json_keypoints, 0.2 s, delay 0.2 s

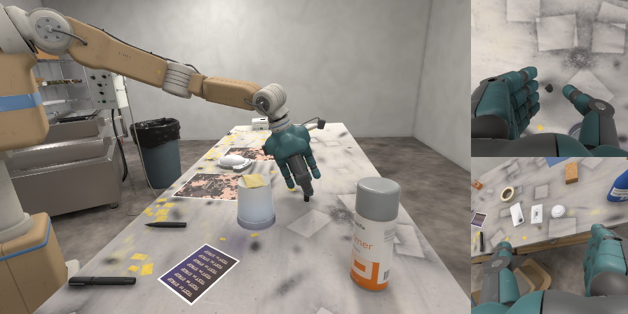R 649 -263 1158, 35 55 -75, 55 -77 -31, 156, tips 0 -96 181, 43 93 184, 14 93 184, -14 93 184, -43 93 184. L 406 786 1015, 21 29 -93, 81 -58 0, 50, tips 0 41 181, 43 -35 184, 14 -35 184, -14 -35 184, -43 -35 184. Camera 916 263 1345, -82 47 -32, 52 85 -8
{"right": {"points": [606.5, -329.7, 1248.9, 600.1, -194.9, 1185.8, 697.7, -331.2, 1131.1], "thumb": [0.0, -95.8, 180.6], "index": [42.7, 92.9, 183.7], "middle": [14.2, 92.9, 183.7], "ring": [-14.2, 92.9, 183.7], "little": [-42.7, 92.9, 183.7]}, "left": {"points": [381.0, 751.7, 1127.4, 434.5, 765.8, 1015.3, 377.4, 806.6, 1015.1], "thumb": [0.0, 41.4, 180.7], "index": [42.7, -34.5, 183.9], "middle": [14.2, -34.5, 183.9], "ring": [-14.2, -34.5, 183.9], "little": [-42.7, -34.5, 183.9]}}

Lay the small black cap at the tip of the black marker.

{"right": {"points": [606.2, -330.2, 1249.0, 599.6, -195.3, 1186.1, 697.3, -331.6, 1131.2]}, "left": {"points": [381.1, 752.3, 1115.9, 425.9, 773.3, 1004.0, 386.6, 801.3, 1003.9], "thumb": [0.0, 31.1, 180.7], "index": [42.7, -25.5, 183.9], "middle": [14.2, -25.5, 183.9], "ring": [-14.2, -25.5, 183.9], "little": [-42.7, -25.5, 183.9]}}
